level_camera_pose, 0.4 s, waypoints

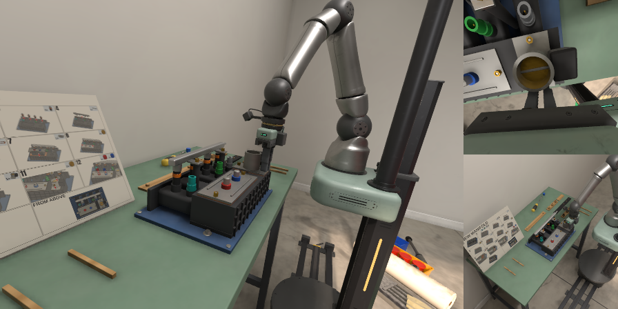R 128 204 669, 0 100 0, 50 0 87, 9. Base. Camera 311, 3 26 97, 99 -12 0
R532551417500600500550500587009 B500500500

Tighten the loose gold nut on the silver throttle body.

R532551417500600500581500559024
